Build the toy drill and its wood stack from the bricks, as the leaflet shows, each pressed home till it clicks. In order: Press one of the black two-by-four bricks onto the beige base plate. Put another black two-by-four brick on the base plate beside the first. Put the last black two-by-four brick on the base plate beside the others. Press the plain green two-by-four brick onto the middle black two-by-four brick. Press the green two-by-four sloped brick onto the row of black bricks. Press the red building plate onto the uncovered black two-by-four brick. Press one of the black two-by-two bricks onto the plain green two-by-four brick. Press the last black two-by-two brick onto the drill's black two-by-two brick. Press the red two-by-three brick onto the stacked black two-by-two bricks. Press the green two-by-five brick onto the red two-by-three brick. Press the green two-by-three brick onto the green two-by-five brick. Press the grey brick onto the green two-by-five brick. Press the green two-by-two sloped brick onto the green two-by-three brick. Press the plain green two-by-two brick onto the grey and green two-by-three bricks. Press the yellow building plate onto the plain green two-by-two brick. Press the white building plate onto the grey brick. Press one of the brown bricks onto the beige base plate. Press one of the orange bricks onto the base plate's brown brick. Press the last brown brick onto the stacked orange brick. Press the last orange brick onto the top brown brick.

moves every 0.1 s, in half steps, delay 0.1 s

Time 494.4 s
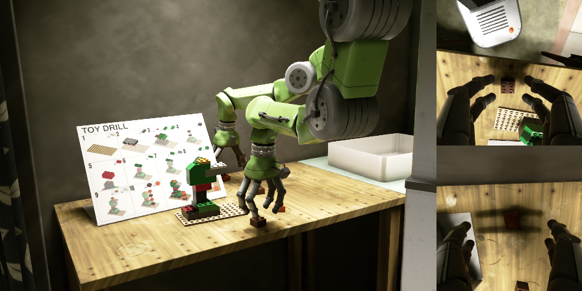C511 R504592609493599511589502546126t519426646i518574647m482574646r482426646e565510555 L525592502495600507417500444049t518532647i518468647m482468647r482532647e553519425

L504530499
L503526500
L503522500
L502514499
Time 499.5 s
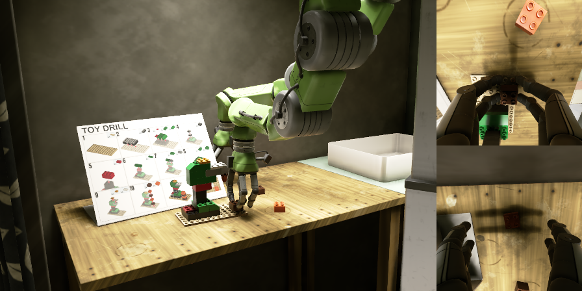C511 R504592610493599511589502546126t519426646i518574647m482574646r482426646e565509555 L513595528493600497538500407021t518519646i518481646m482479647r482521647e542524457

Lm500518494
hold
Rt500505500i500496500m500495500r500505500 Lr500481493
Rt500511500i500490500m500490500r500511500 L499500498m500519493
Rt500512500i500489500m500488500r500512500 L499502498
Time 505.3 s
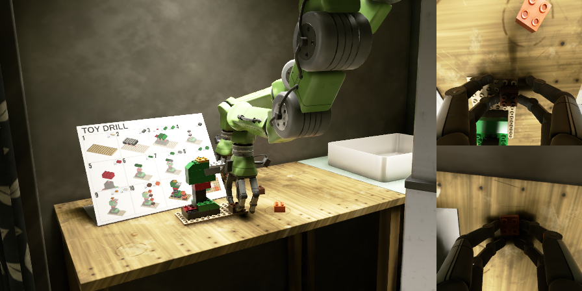C511 R505600611493599509582501557027t519479648i518523648m482516647r482485647e564508558 L513598527494600497538499407055t518536647i518465647m482478643r482521643e542524457

Rt500526487i500463480m500473484r500527484 Lm500497501r500504502
Rt500526488i500464481m500481490r500518489 L502498499m500494501r500506502
Rm500482491r500517490 Lm500491502r500509503
Rt500525489 Lm500490503r500511503
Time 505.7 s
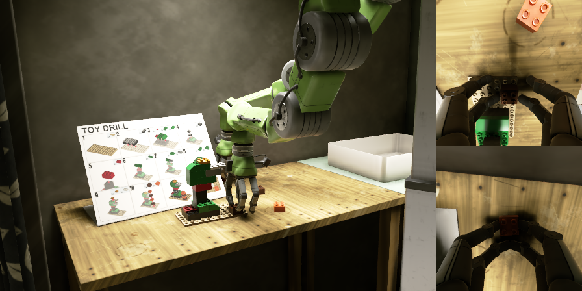C511 R505601611493599509582501557025t519480646i518521646m482506641r482496641e564508558 L513598528494600497538499407057t518537647i518464647m482476643r482524643e542524457

Lm500491502r500509502
hold
R502490496 L502492499
R502478493 L502480496
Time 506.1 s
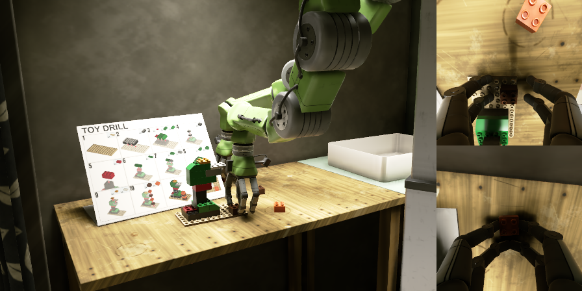C511 R505601611493599509582501557025t519480646i518521647m482506641r482496641e564508558 L513598528494600497538499407057t518537647i518464647m482464646r482536646e542524457

R512466477 L507466489500502500500
R522456457 L512456477500504500500
R533460430 L515464455500510500500
R540468409 L513484433502514499500
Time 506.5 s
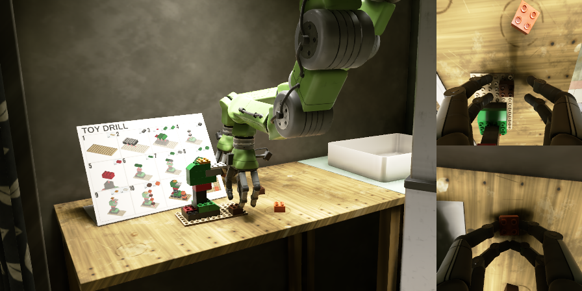C511 R507594606492599509583501556025t519480646i518521647m482506641r482496641e570513551 L514591526493600497536500407057t518537647i518463647m482463646r482536646e543523454

R542482396499502498500 L488498422500518497500
R541490395 L456502423500518497500
R537498396499502498500 L432502432500518497500
R533500394 L418496440499518498500
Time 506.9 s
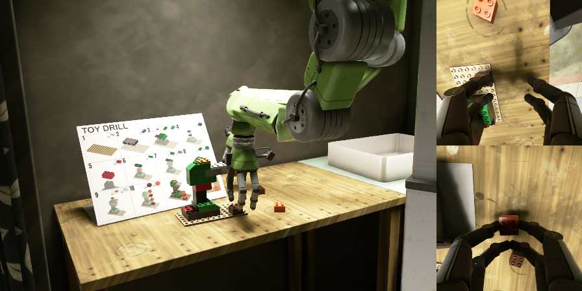C511 R516589586492599510583501556025t519480646i518521647m482506641r482496641e584521536 L511589510495600499525500403057t518537647i518463647m482463646r482536646e547523442

R529500392500502500500 L413490447499518498500
R526500392500504500500e533510471 L412486448499518498500e490486513
R520500391499504498500 L412480448500520500500
R513498389498504501500 L413476447500520500500
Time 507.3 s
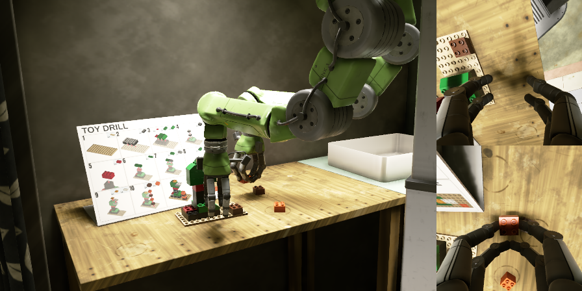C511 R522589564493599510584500554025t519480646i518521647m482506641r482496641e596525525 L493588499497600500511500401057t518537647i518463647m482463646r482536646e547522442

R503498389498504501500 L418474443497520500500
R494498391497506500500 L422468442497520500500
R481498397499510498500 L432466444499518498500
R470498406499512498500 L444466447499514498500
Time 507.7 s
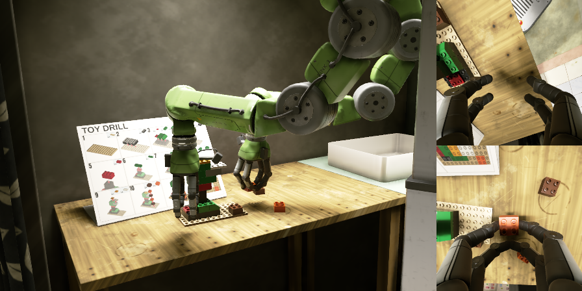C511 R523589540493599511586501551025t519480646i518521647m482506641r482496641e603526520 L476582487499600500496500400057t518537647i518463647m482463646r482536646e541519445

R459492427497514500500 L461470452499512498500
R453486448498516501500 L473474460500510500500
R459498469498512501500 L483482473498506501500
R474514480498508501500 L491488482
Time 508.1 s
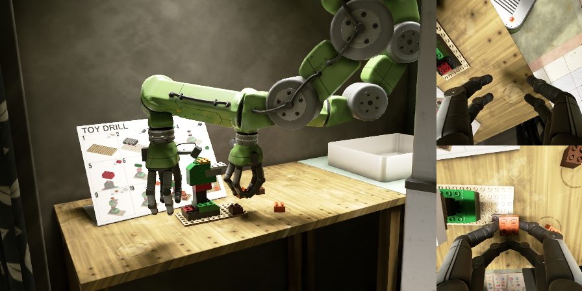C511 R514587524495599511591500542025t519480646i518521647m482506641r482496641e595525519 L466576476500600501487501401057t518537647i518463647m482463646r482536646e537516446

R487522490 L497492493
R496518498 L502496499
R502510499
R503502500
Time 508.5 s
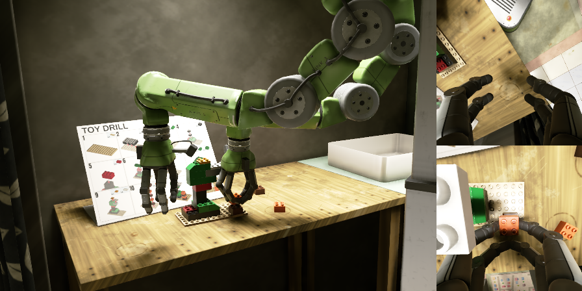C511 R510591522495599511592500538025t519480646i518521647m482506641r482496641e590525518 L464575474500600500486500401057t518537647i518463647m482463646r482536646e536516446

R503500500500500500500
hold
hold
hold
hold
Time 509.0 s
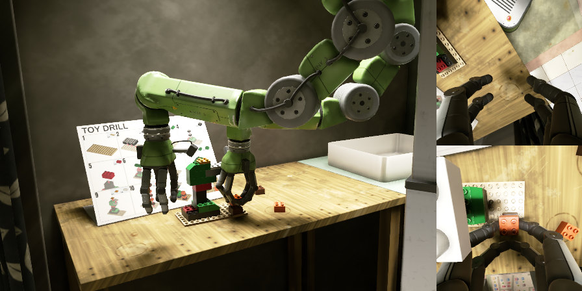C511 R510592521495599511592500538025t519480646i518521647m482506641r482496641e590525518 L464575474500600500486500401057t518537647i518463647m482463646r482536646e536516446

hold
L504498502
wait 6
R503500500
L502498499500502500500
R504502502497500500500
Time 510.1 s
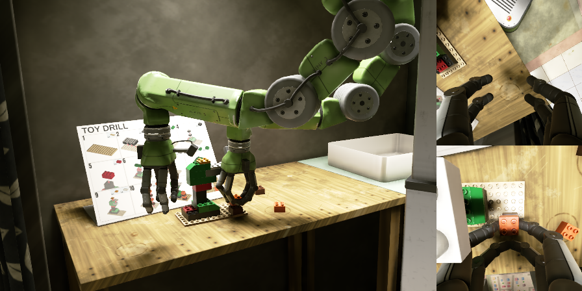C511 R510592522495599511592500538025t519480646i518521647m482506641r482496641e590525518 L464575474500600500486500401057t518537647i518463647m482463646r482536646e536516446

R503502503 L503498500500500500500
R503502503
R503502500
R503502500
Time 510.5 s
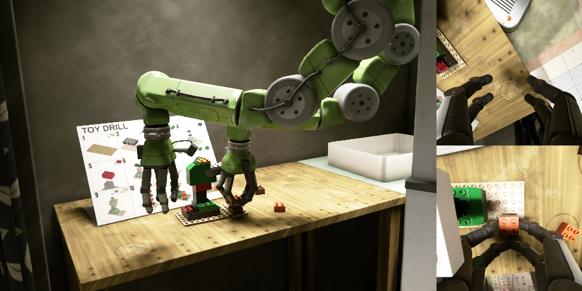C511 R510592522495599510592501538025t519480646i518521647m482506641r482496641e590525518 L464575474500600500485500401057t518537647i518463647m482463646r482536646e536516446

R502502499
R502502499
R503504500
R503504500
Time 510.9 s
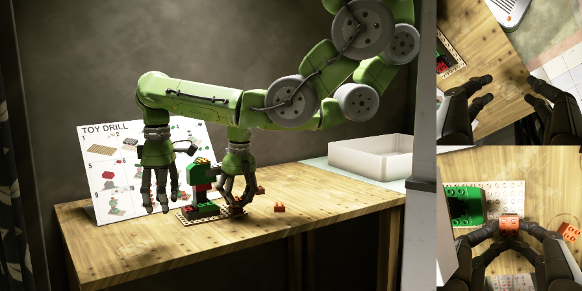C511 R510593522495599510592501538025t519480646i518521646m482506641r482496641e591525518 L465574474500600500485500401057t518537647i518463647m482463646r482536646e536516446

R503506500
R503512500
R506518501
R506524501
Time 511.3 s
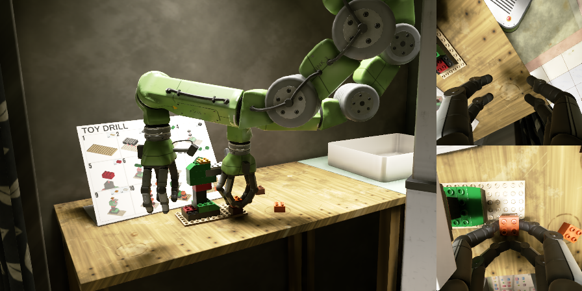C511 R510594522495599510592501538025t519480646i518521646m482506641r482496641e590525518 L465574474500600500485500401057t518537647i518463647m482463646r482536646e536516446

R506528501
R508528501
R508530501
hold
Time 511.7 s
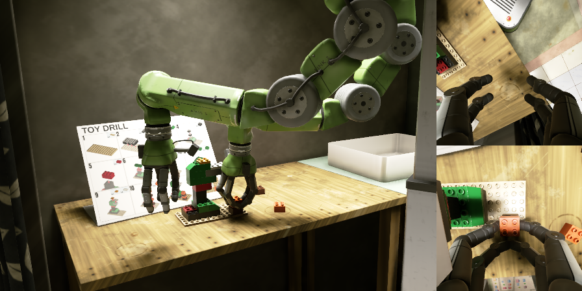C511 R510594522493599511592502538025t519481645i518522645m482506641r482496641e590525518 L465574474500600500485500401057t518537647i518463647m482463646r482536646e536516446

R510526502
R508516501496500495500
R507508502
R507506502 L498500501
hold
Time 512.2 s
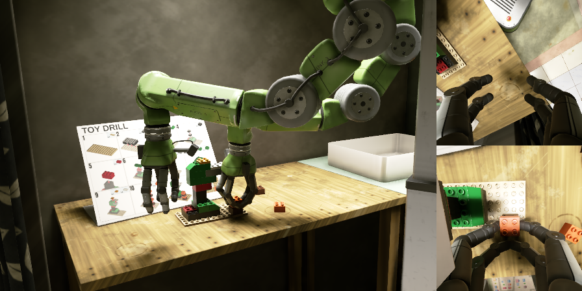C511 R510594522494599511592501538025t519481645i518522645m482506641r482496641e591526518 L465575474500600500485500401057t518537647i518463647m482463646r482536646e536516446

R506508501
hold
hold
R506502501
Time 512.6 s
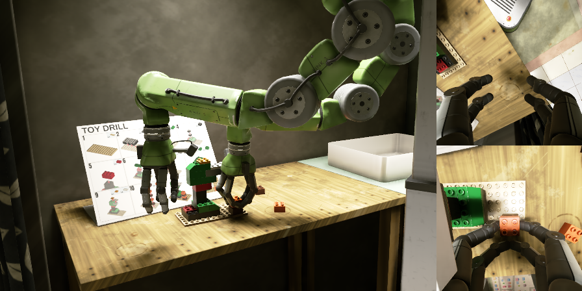C511 R510594522494599510592501538025t519481645i518522645m482506641r482496641e590525518 L464575474500600500485500401057t518537647i518463647m482463646r482536646e536516446

R503496500
R503492500500500500500
R500488500
R502490499
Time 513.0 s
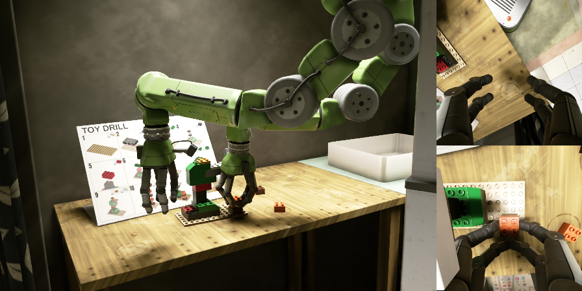C511 R510593522495599510593501538025t519480646i518521645m482506641r482496641e590525518 L464575474500600500485500401057t518537647i518463647m482463646r482536646e536516446

hold
hold
hold
hold
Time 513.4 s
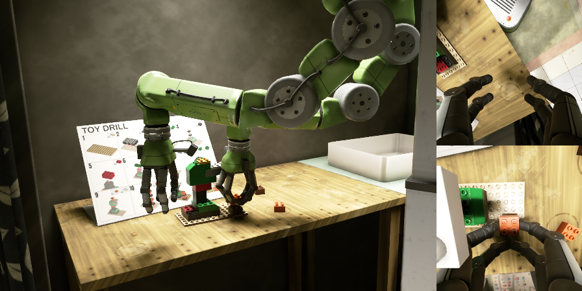C511 R510592522495599510592501538025t519480646i518521645m482506641r482496641e590525518 L464575474500600500485500401057t518537647i518463647m482463646r482536646e536516446

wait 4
R503500500
R503502500500500503500
R503504500
R504502499498498501500
R504502499
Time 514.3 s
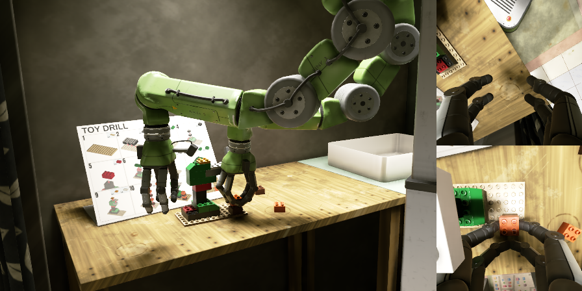C511 R510592522494599510592502538025t519480646i518521645m482506641r482496641e591525518 L464575474500600500485500401057t518537647i518463647m482463646r482536646e536516446

R503502500
R503504500
hold
R501502502
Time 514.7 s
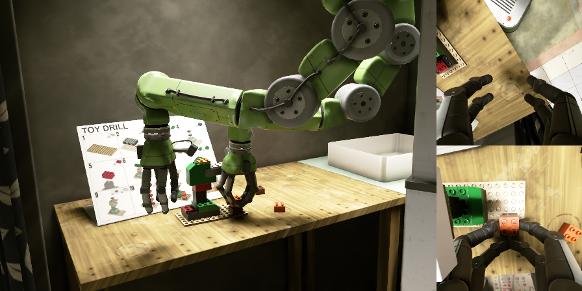C511 R510593522494599509592502539025t519480646i518521645m482506641r482496641e591526518 L464575474500600500485500401057t518537647i518463647m482463646r482536646e536516446

R501502502
R503502500
R502502499
hold
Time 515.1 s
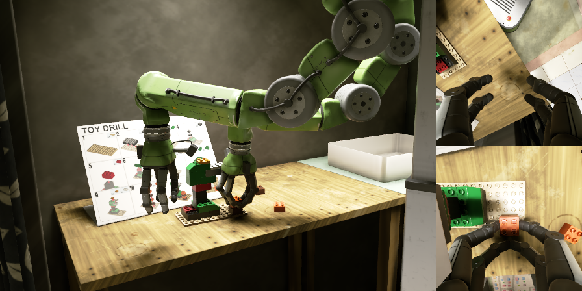C511 R510594522494599509592502539025t519480646i518521645m482506641r482496641e591526518 L464575474500600500485500401057t518537647i518463647m482463646r482536646e536516446

hold
hold
R503510500
R504518499
R504522499500500500500
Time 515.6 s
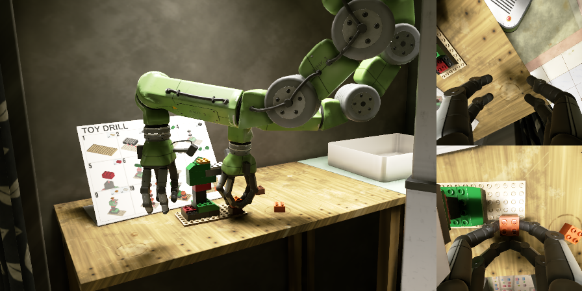C511 R510594522493599510592502539025t519480646i518521645m482506641r482496641e591526518 L464575474500600500485500401057t518537647i518463647m482463646r482536646e536516446

R506522501
R507524499
R507524499
hold
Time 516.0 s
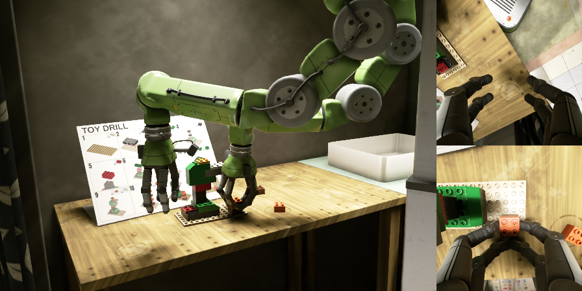C511 R510595522492599511592503539025t519481645i518521645m482506641r482496641e591526518 L465574474500600500485500401057t518537647i518463647m482463646r482536646e536516446

hold
R506512501
R506502501
R503502500
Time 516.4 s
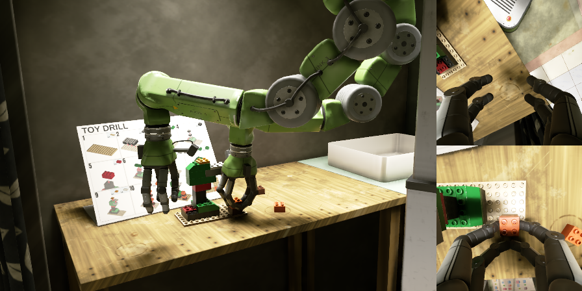C511 R510595522492599511592503539025t519480646i518521645m482506641r482496641e592526518 L465575474500600500485500401057t518537647i518463647m482463646r482536646e536516446

R503502500
hold
hold
R503500500t500513496i500480494m500491496r500509496
R502498499500500500500t500501500i500499500m500499500r500501500
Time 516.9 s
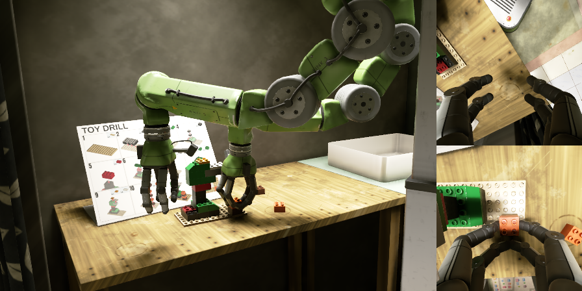C511 R510595522493599510592503539025t519480646i518521645m482506641r482496641e591526518 L464575474500600500485500401057t518537647i518463647m482463646r482536646e536516446

R502498499t500499500i500501500m500501500r500499500
Rt500499500i500501500m500501500r500499500
Rt500498499i500501499m500502499r500499499
Rt500498500i500502500m500502500r500498500
Rt500491500i500509500m500515503r500484503
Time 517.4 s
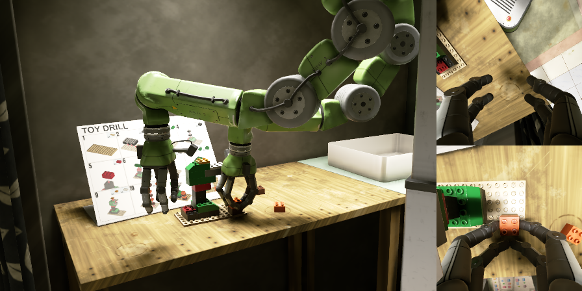C511 R510594522493599510592502539031t519477646i518524646m482509642r482493641e591526518 L464575474500600500485500401057t518537647i518463647m482463646r482536646e536516446

Rt500491500i500511500m500519504r500479504
Ri500507501m500518504r500480504
Rt500498500i500502500m500512502r500488502
R501496502i500499500r500493501
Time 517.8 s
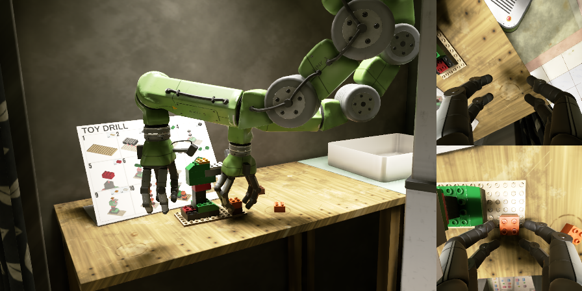C511 R510594522493599510592502539049t519469646i518533646m482525645r482475645e591526518 L464575474500600500485500401057t518537647i518463647m482463646r482536646e536516446

R503488500
R504478499m500502500
R510462500500502500500
R518454503
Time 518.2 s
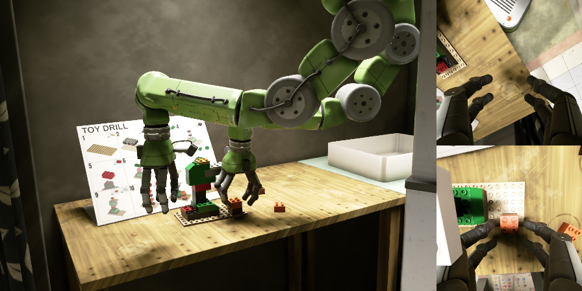C511 R510591522493599510592503539048t519468646i518532646m482531646r482469646e592525518 L464575474500600500485500401057t518537647i518463647m482463646r482536646e536516446

R536470510500504500500
R552492520499508498500
R557500542497510497500
R554500564497510497500
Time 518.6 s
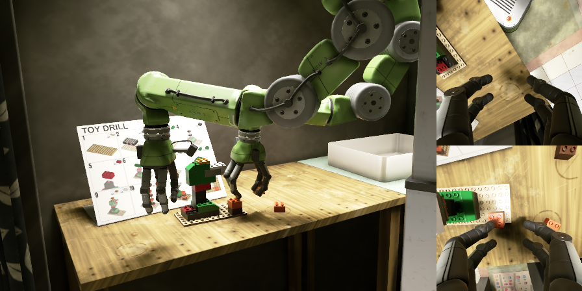C511 R517586524493599510593503535048t519468646i518532646m482532646r482468646e598525519 L464575474500600500485500401057t518537647i518463647m482463646r482536646e536516446

R544504586497510497500
R534508599500508497500
R525508604500508497500
R522508600500506497500
